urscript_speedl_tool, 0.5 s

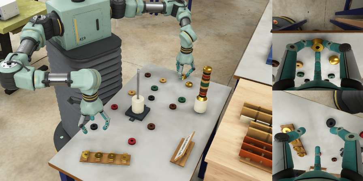R -172 819 827, 0 100 0, 69 0 72, 76, tips 0 -45 146, 40 23 146, -40 23 146. L 271 871 1288, 0 100 0, 100 0 1, 33, tips 0 24 146, 21 -12 146, -22 -12 146. Base. Camera 888, 0 61 79, 100 -1 0

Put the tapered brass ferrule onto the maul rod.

speedl(in_tool([0.000, 0.000, 0.000, 0.00, 0.00, 0.00]), a=5) # right
rq_move(120) # right
set_thumb([0.000, 0.000, 0.000]) # right
set_index([0.000, 0.000, 0.000]) # right
set_middle([0.000, 0.000, 0.000]) # right
speedl(in_tool([0.037, 0.017, 0.000, 0.00, 0.00, 0.00]), a=5) # left
rq_move(222) # left
set_thumb([0.000, 0.000, 0.000]) # left
set_index([0.000, 0.000, 0.000]) # left
set_middle([0.000, 0.000, 0.000]) # left
set_base([0.000, 0.000, 0.000])
